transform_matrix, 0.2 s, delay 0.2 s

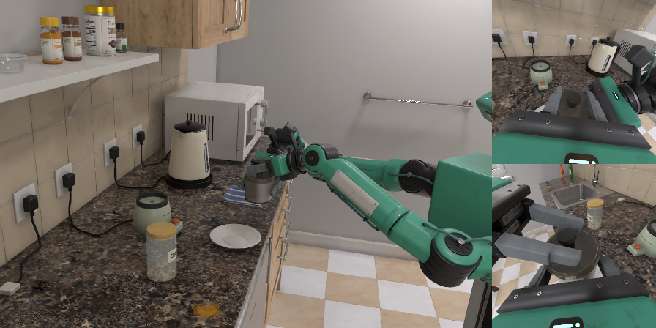R 582 -421 162, 77 43 -47, 50 -87 1, 79. L 582 -428 223, 28 -89 -36, -95 -31 1, 46. Camera 1306 570 649, -53 -78 -32, -83 55 5
right matrix: 0.400 0.496 0.771 0.582 0.241 -0.868 0.434 -0.421 0.884 0.012 -0.467 0.162; gripper: 0.079
left matrix: 0.117 -0.952 0.283 0.582 -0.342 -0.307 -0.888 -0.428 0.932 0.007 -0.361 0.223; gripper: 0.046

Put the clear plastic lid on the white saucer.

right gripper: 0.069
left matrix: 0.118 -0.952 0.283 0.582 -0.343 -0.306 -0.888 -0.427 0.932 0.008 -0.363 0.223; gripper: 0.000
